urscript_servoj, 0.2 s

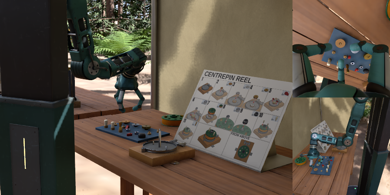R joints 18 6 95 40 -94 103, 425 -37 70, 0 0 -100, -42 -91 0, 51, tips 0 -34 141, 29 17 140, -29 17 140. Torso joints 826. Base. Camera -1225 -934 477, 88 43 -18, 44 -90 1
servoj([0.3108, 0.0995, 1.6658, 0.6941, -1.6444, 1.7904])
rq_move(167)
set_thumb([0.000, -0.034, 0.141])
set_index([0.029, 0.017, 0.140])
set_middle([-0.029, 0.017, 0.140])
set_torso([0.826])
set_base([0.000, 0.000, 0.0000])

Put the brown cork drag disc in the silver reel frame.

servoj([0.3034, 0.0943, 1.6114, 0.6919, -1.5934, 1.7572])
rq_move(208)
set_thumb([0.000, -0.029, 0.139])
set_index([0.021, 0.012, 0.136])
set_middle([-0.021, 0.012, 0.136])
set_base([0.000, 0.000, -0.0006])
